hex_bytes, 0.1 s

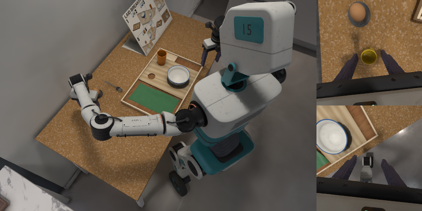R 310 952 836, 0 100 0, 93 0 36, 80. L -353 1076 590, 0 100 0, 99 0 -15, 74. Base. Camera 1116, 2 87 50, 100 -2 0

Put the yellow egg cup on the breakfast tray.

800800800800800800602800800800800800800B96800800800
